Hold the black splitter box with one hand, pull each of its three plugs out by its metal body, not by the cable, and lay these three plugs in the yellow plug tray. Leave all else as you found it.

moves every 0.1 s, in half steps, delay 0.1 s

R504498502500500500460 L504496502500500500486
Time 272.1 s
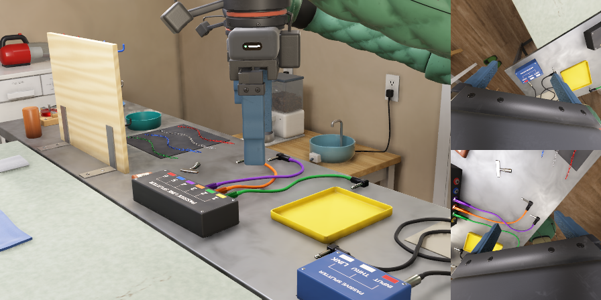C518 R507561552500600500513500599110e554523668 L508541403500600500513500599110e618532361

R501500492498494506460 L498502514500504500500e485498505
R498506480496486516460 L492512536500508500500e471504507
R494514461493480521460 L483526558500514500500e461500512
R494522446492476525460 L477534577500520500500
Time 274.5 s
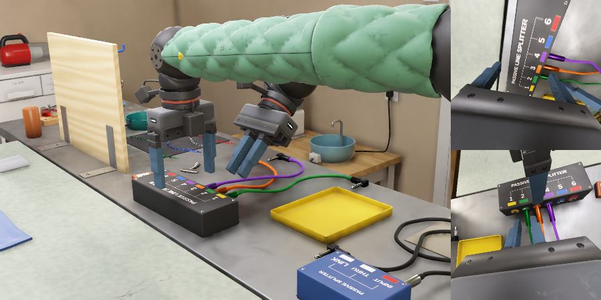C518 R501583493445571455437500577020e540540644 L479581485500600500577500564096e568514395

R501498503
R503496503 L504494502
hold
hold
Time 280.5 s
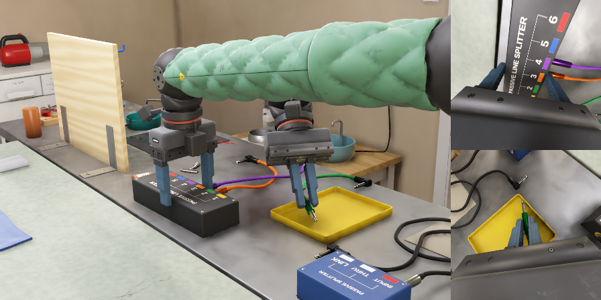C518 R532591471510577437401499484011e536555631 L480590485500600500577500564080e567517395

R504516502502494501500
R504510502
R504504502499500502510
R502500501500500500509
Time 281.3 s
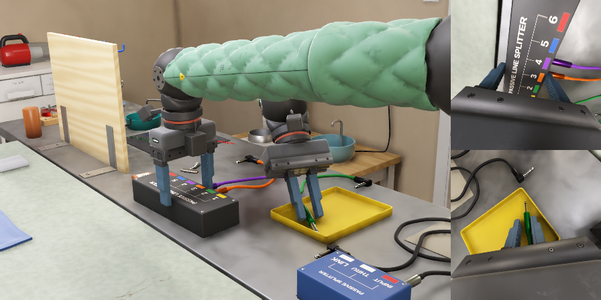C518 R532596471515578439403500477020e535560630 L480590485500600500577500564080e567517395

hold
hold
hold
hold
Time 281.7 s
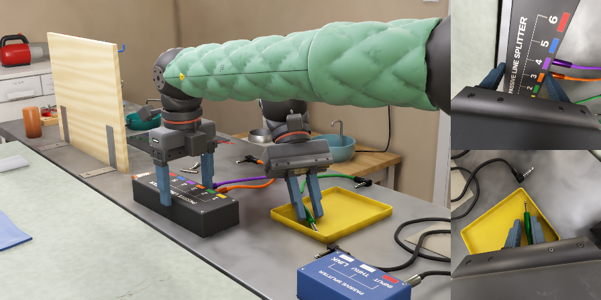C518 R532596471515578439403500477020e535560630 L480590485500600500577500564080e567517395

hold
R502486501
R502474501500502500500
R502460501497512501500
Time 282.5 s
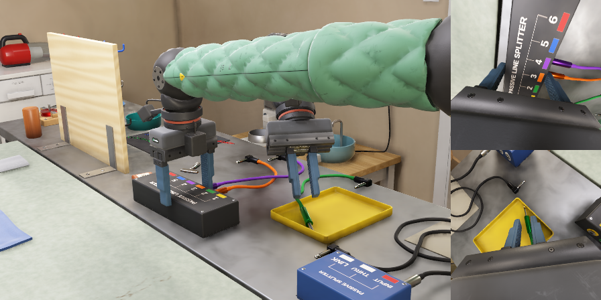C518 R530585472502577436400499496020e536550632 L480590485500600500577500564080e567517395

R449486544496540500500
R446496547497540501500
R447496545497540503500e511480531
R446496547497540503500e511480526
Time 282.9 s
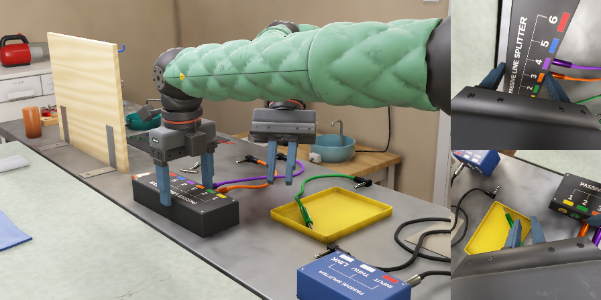C518 R517583482479574436404498529020e540541643 L480590485500600500577500564080e567517394

R448498548496540500500e509490525
R445498549496540500500
R448498548497540501500
R451496545497540503500
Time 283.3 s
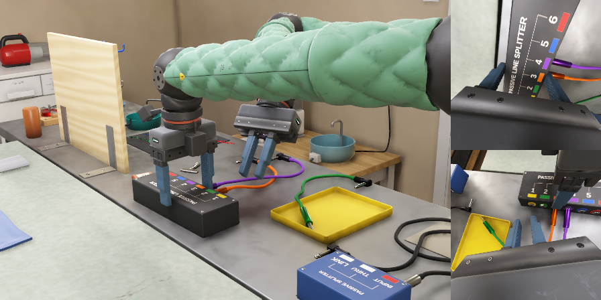C518 R505583492462573443416499555020e542538648 L480590485500600500577500564080e567517394

R456496543497540503500
R467498532497536501500
R477496523497532501500e498498490
R490496513499518502500
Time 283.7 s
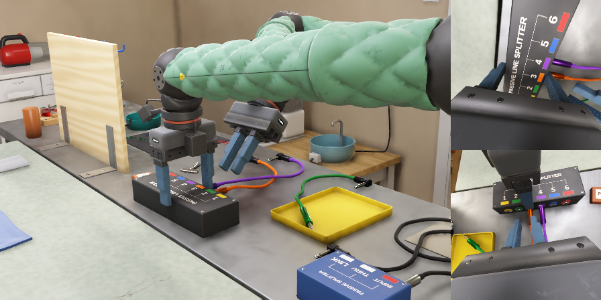C518 R497583499447571453434500575020e543537649 L480590485500600500577500564080e567517394

R498496506499506502500
hold
hold
R497510497
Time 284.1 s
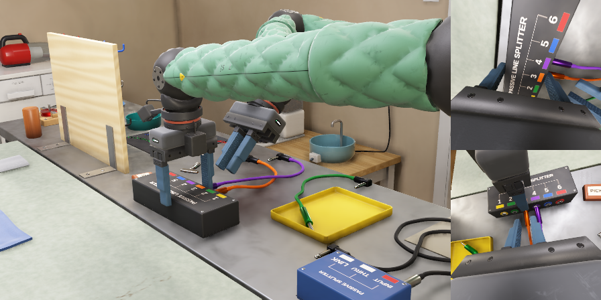C518 R497583499445570454436500577020e543537649 L480590485500600500577500564080e567517394

R491524490
R486532486
R486530488500502500500
R487530490
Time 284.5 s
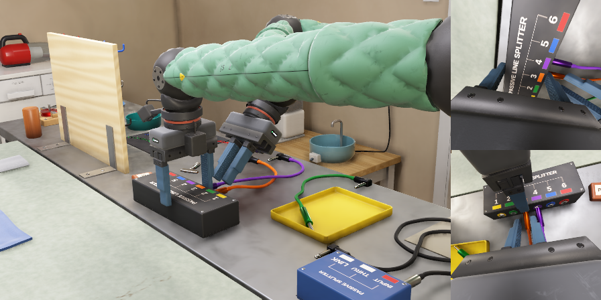C518 R494590497445571455436500577020e541541646 L480590485500600500577500564080e567517394

R489526491500500500500e491520481
R493514495
hold
hold
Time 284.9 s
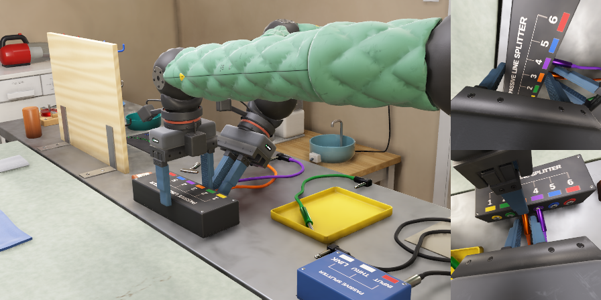C518 R492594495446571455436500577020e540543644 L480590485500600500577500564080e567517394

R504496502500500500480
hold
R502496501
hold
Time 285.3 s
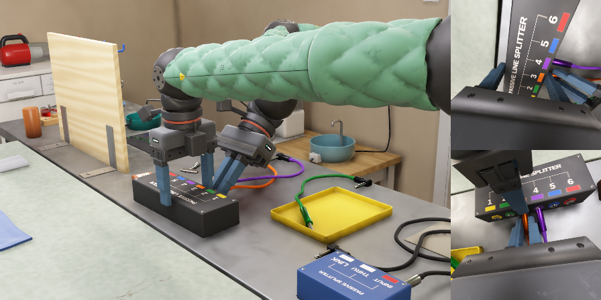C518 R492594495446571455436500577011e540543644 L480590485500600500577500564080e567517394

R504496502
R508494508
R516492513
R526492521
R533492524
R534494527
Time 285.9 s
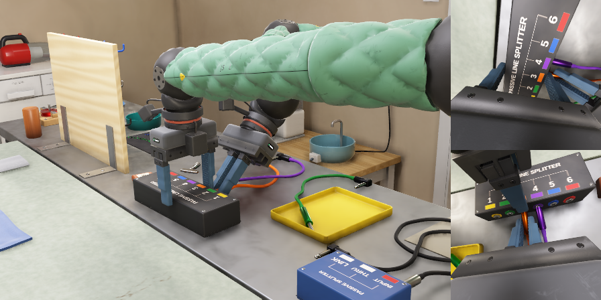C518 R494593497446571455436500577011e541543647 L480590486500600501577499564080e567517394

R531494524
R518494514
hold
hold
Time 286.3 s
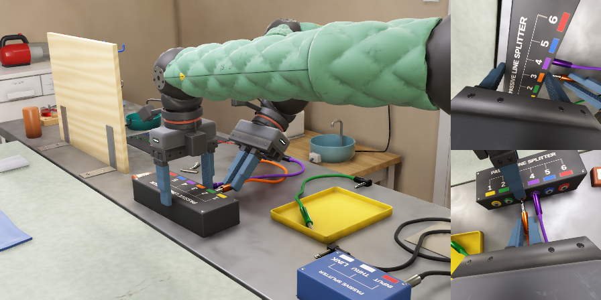C518 R499593501446571455436500577011e542543650 L480590485500600500577500564080e567517394

hold
hold
hold
R513488495502486501500
R525478487503474499500e503488503
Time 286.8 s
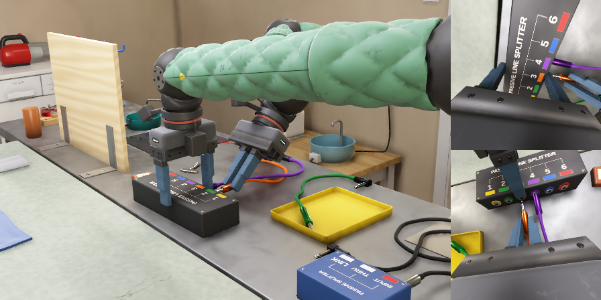C518 R499593501446571455436500577011e542542651 L480590485500600500577500564080e567517394

R542466476503464497500
R554464468503462497500
R565472458504460500500
R569482453504460500500
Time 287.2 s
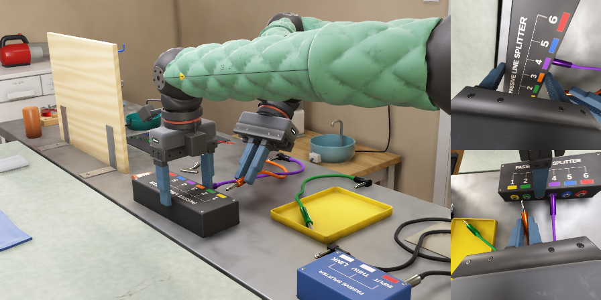C518 R506588496458573446420499560011e543538651 L480590485500600500577500564080e567517394

R573490450503458497500e490504468
R574494451503458497500
R574496452503460497500
R574498451503460497500
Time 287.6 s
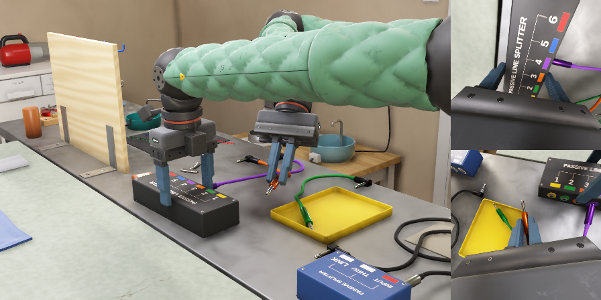C518 R523586484479575438405498531011e541538643 L480590485500600500577500564080e567517394

R571506454503460499500e483532458
R570518457503460499500
R551530471503464497500
R532538485503468497500
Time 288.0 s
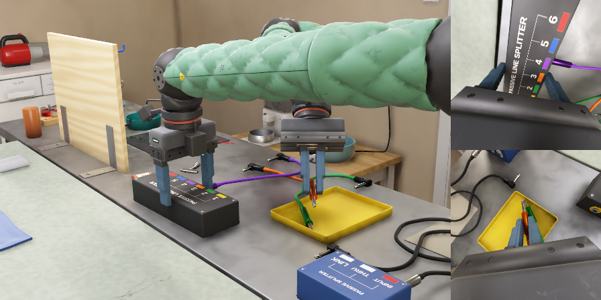C518 R537589475498577436400499502011e538544635 L480590485500600500577500564080e567517395

R512534496503482499500
R506526500
R504514502499498502500
R504506502499500502510
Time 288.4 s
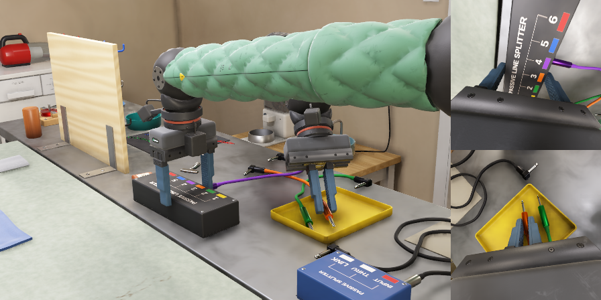C518 R540595473506578438400500491011e537550634 L480590485500600500577500564080e567517395

R502500501500500500509
R502498501
hold
hold
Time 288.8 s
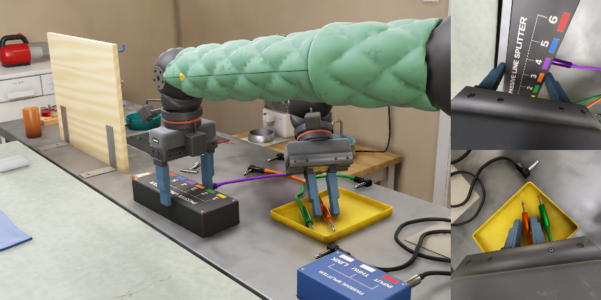C518 R540596473506578438400500490020e536551633 L480590485500600500577500564080e567517395

hold
hold
hold
R504480502e500496496
R501462503500502500500e502482496
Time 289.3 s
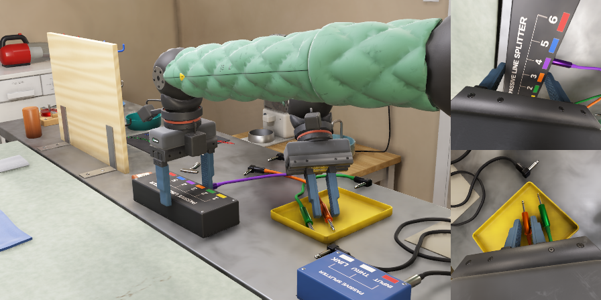C518 R540597473506578438400500490020e536551634 L480590485500600500577500564080e567517395

R493442506499514502500
R481434514497526503500
R458448528495534502500
R434474544496538500500e514476540
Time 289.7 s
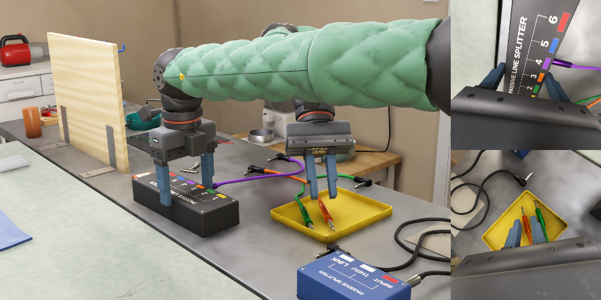C518 R538586474499577437400499500020e538542635 L480590485500600500577500564080e567517395

R421490554496540500500
R423494555497540503500
R423496555497542503500
R424496553497540503500e510494528
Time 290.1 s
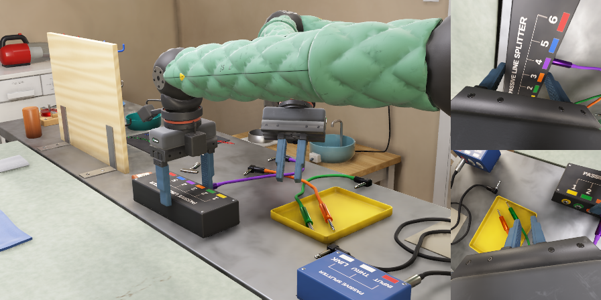C518 R522583484481575437404499528020e541536645 L480590485500600500577500564080e567517394

R424498553495540502500e509498525
R423496557495540502500e508502527
R425496556497540503500e505506519
R430496553497540503500e502506510
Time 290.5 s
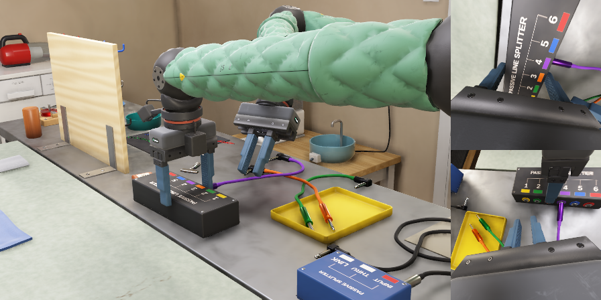C518 R503583497460573444418500558020e544534653 L480590485500600500577500564080e567517394

R444496542497538503500e499506502
R462496530497532503500e496508494
R482496517499520502500e496504494
R494496508499508502500
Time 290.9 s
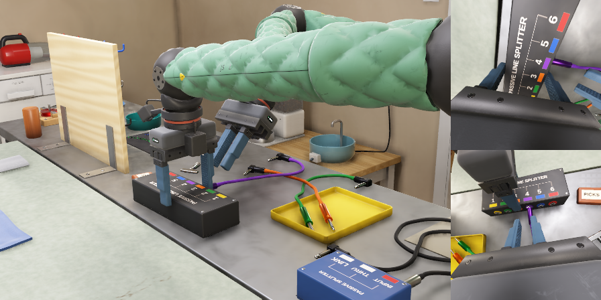C518 R492583505446571454435500576020e545534653 L480590485500600500577500564080e567517394

hold
R504498502
R503500499
R496510494
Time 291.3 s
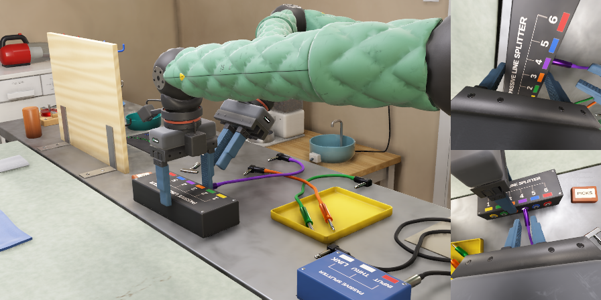C518 R492583505445570455437500577020e545534654 L480590485500600500577500564080e567517394

R489522489
R486530486
R486532488
R487532488
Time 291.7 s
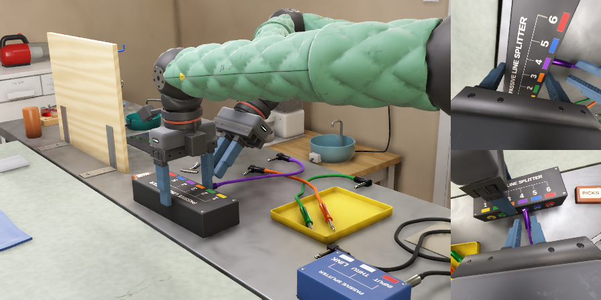C518 R490588503445571455436500577020e543537651 L480590485500600500577500564080e567517394

R489526491500500500500e489520478
R495514496
hold
R502496501
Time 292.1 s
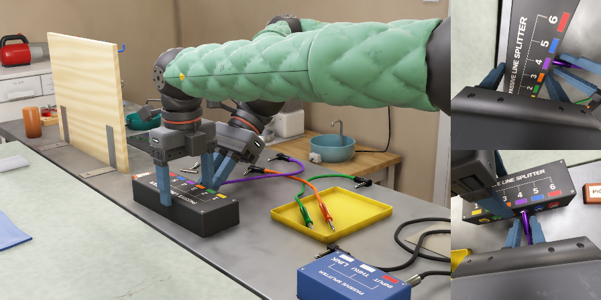C518 R487594501445571455437500577020e542540648 L480590485500600500577500564080e567517394

R502496501500500500480
hold
hold
hold
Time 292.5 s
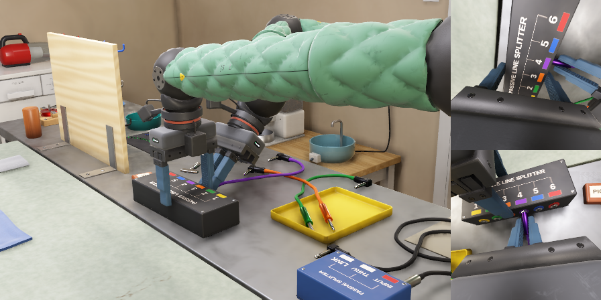C518 R487594501445571455437500577011e542540648 L480590485500600500577500564080e567517394

R504496502
R510494506
R518492514
R527492520
R531494524
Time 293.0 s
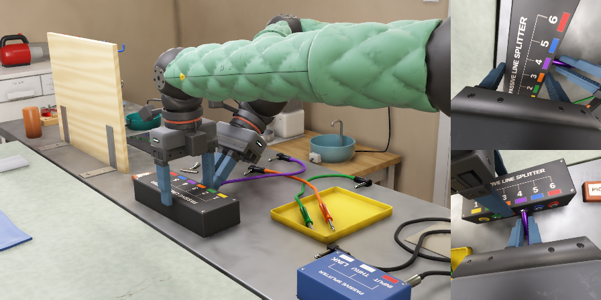C518 R489593502445571455437500577011e542540650 L480590486501600501578499563080e567518394

R534494527
R531494526
R518494514
R507498505
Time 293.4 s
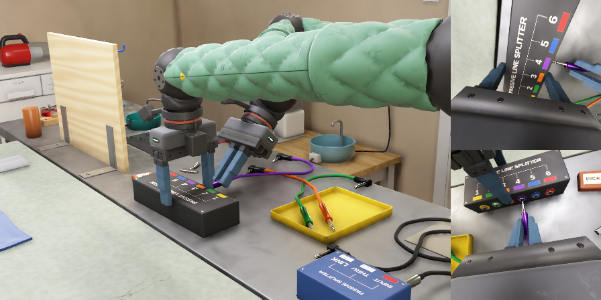C518 R494593507445571455437500577011e544540654 L480590485500600500577500563080e567517394

hold
hold
R517484496500488500500
R533472488503474499500e505484504
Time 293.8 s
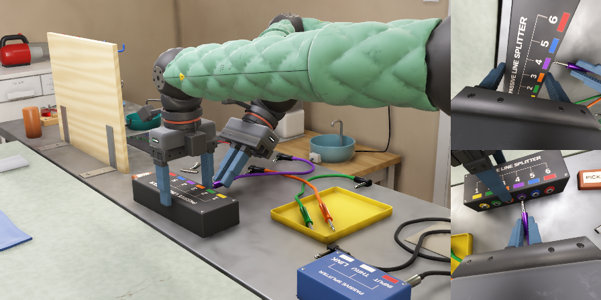C518 R495592506447571454434500575011e544539655 L480590485500600500577500564080e567517395

R555464477505466498500e504478500
R573462465505460498500e501480492
R582474458503460497500e495494485
R587484452503460499500e491502479
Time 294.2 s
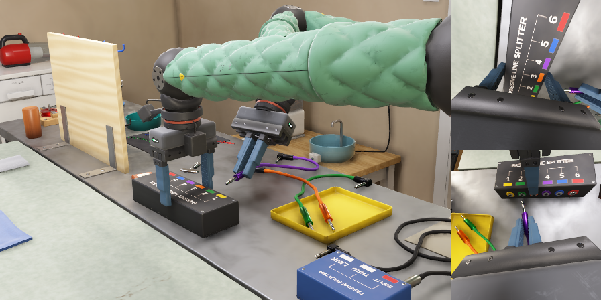C518 R509586499462573444416499555011e545534655 L480590485500600500577500564080e567517395

R588494450503460499500e487510469
R588496450503460497500e485512468
R588496450503458497500e483516463
R590498450503458497500e482522456
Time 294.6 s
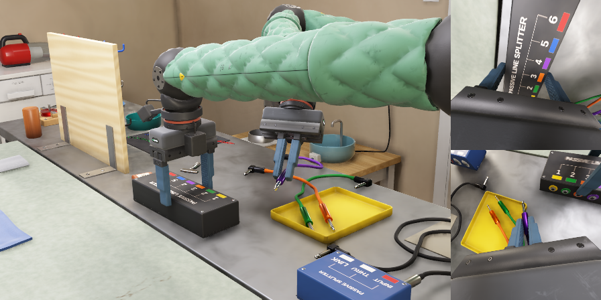C518 R525585490478575438405499532011e544533650 L480590485500600500577500564080e567517395

R590500450503460497500
R586506453503460497500
R568524465503464499500
R548542479503468499500
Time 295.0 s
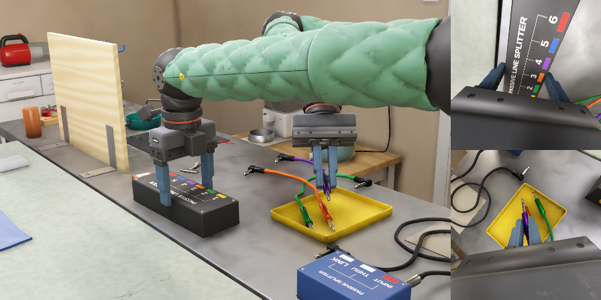C518 R544588479500577436400500500011e539539639 L480590485500600500577500564080e567517395

R525542491503482499500e487548484
R512534498500492500500e493530491
R504518500e496520494
R502506501500500500510 L503496503500500500525
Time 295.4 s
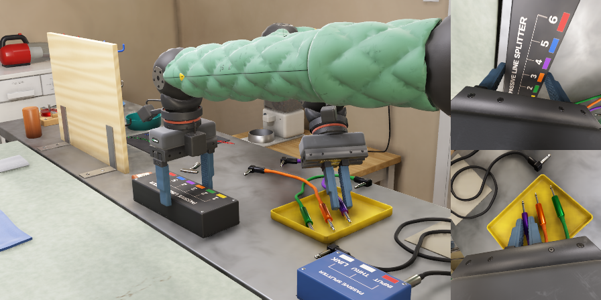C518 R547596477506577437400500491011e538545637 L480590485500600500577500564080e567517395

R502500501500500500509
hold
L502496501
hold
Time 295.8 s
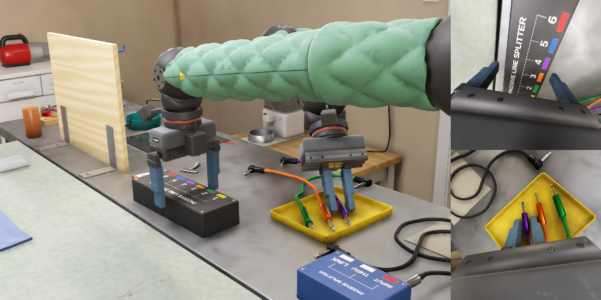C518 R547596477506578437400500491020e538545637 L480590486500600500577500564105e567517395

hold
hold
R502476501 L504476502500500500505
R503452503500500500540 L503454503
R502424510500500500540 L503428503
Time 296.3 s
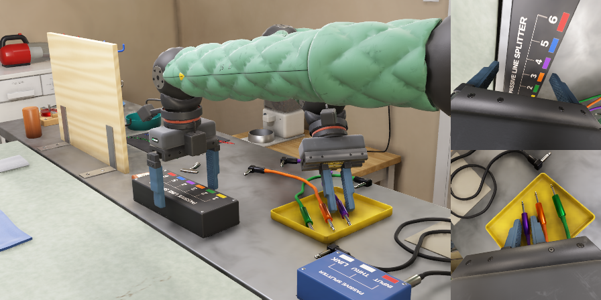C518 R547594477506577437400500491020e538543637 L480588485500600500577500564110e567516395

R502410520500502500540e509464515 L503410503e500474515
R500402530500502500540e513462525 L502400501e504466517
R499408539500500500540e515472532 L502404501e502470516
R499426534500498500540 L501424503e497482514
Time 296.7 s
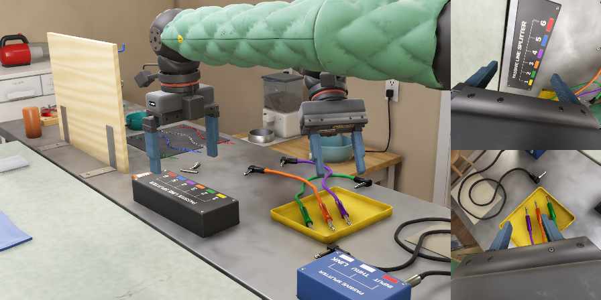C518 R547578481505578437400500492060e541536641 L480572485500600500577500564110e569511396

R498446525500500500540 L501444503e495486513
R499470513500500500524 L502470501
R502488505
hold
